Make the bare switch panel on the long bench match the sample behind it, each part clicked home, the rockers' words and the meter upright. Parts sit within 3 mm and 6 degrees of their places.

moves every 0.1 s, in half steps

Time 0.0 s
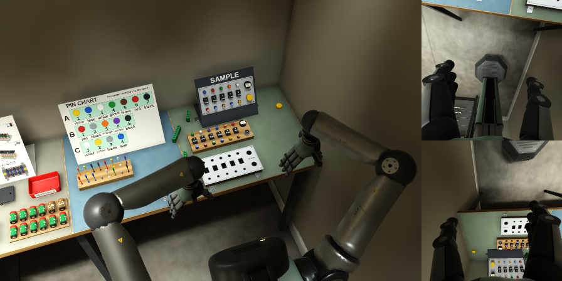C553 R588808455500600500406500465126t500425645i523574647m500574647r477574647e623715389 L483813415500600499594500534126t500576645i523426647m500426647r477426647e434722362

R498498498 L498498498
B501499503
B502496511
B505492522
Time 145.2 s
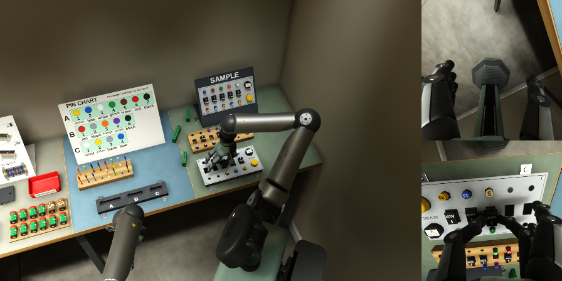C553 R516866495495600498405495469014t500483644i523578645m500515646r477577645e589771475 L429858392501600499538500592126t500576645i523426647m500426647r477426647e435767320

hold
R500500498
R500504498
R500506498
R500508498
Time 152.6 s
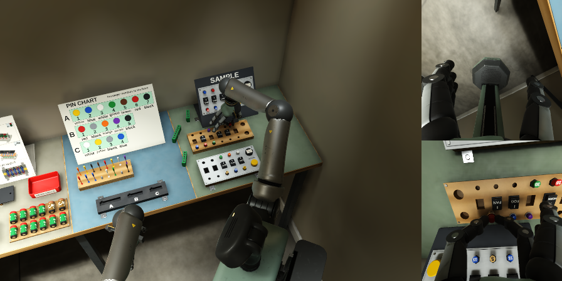C553 R523861545500600501405500469008t500486644i523587641m500512646r477589640e566769484 L429858392501600499538500592126t500576645i523426647m500426647r477426647e435767320

R457498402500500502500i500495503r500495503
R456500404497500503500i500496502r500497502
R456498404r500500499
R455498402r500500499
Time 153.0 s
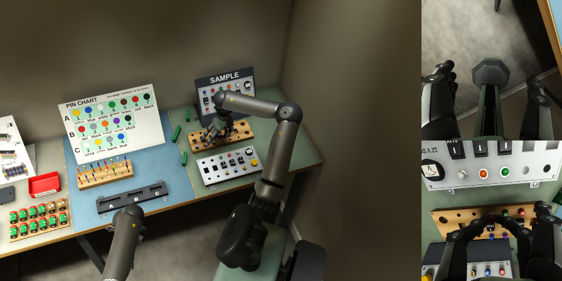C553 R513861524499600500405499469008t500486644i523581644m500512646r477585642e573769481 L429858392501600499538500592126t500576645i523426647m500426647r477426647e435767320

R456498404500500502500i500498501r500499500
R460502413r500495503
R467508427r500494503e495502505
R477516448498500502500e490504506
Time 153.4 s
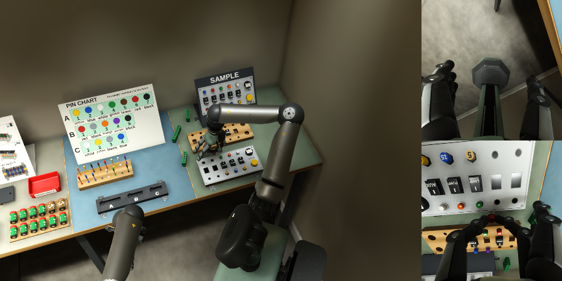C553 R504862506498600500405498469008t500486644i523579645m500512646r477581644e574769481 L429858392501600499538500592126t500576645i523426647m500426647r477426647e435767320

R490524473
R498520489
R501508496
hold
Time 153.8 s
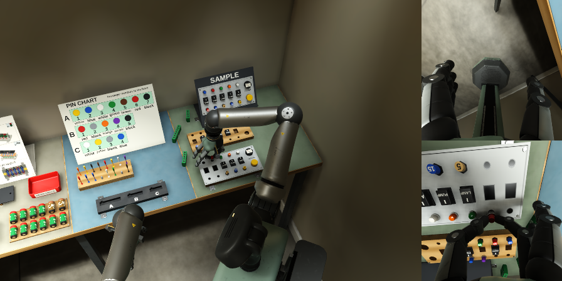C553 R503866503497600499405497469008t500486644i523579645m500512646r477579645e574771482 L429858392501600499538500592126t500576645i523426647m500426647r477426647e435767320

hold
hold
R500500498502500502500
R502504498503500503500
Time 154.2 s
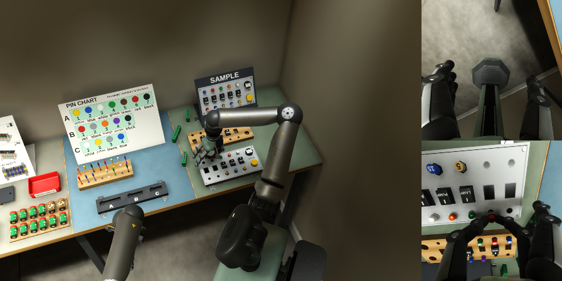C553 R502866503497600499405497469008t500486644i523579645m500512646r477579645e574771482 L429858392501600499538500592126t500576645i523426647m500426647r477426647e435767320

R502506498
R502508498
R502512498
R502514498
